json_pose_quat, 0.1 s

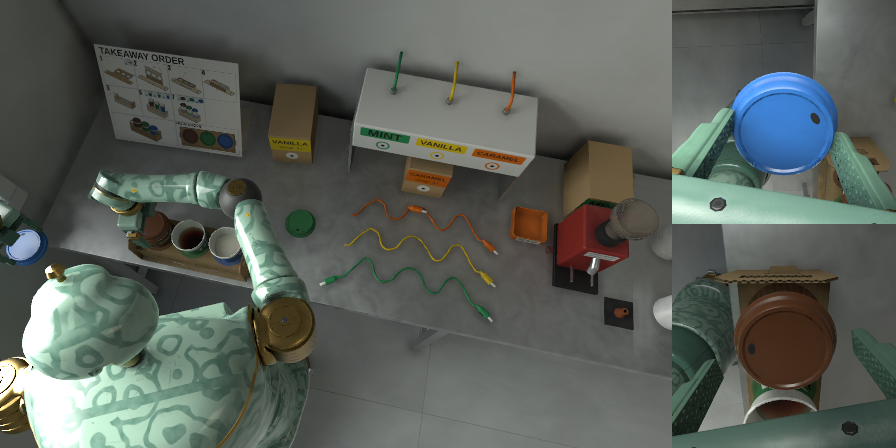R 458 78 159, 0 0 -100, 98 -22 0, 110. L 421 336 262, 0 1 -100, 76 -65 -1, 82. Base. Camera -87 -286 1277, 36 -10 -93, -23 -97 1
{"right": {"position": [0.458, 0.078, 0.159], "rotation": [0.002, 0.781, 0.624, 0.001], "gripper": 0.110}, "left": {"position": [0.421, 0.336, 0.262], "rotation": [0.004, -0.910, -0.416, 0.000], "gripper": 0.082}, "base": [0.000, 0.000, 0.000]}

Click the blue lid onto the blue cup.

{"right": {"position": [0.456, 0.065, 0.188], "rotation": [0.000, 0.781, 0.624, 0.001]}, "left": {"position": [0.415, 0.295, 0.256], "gripper": 0.079}}
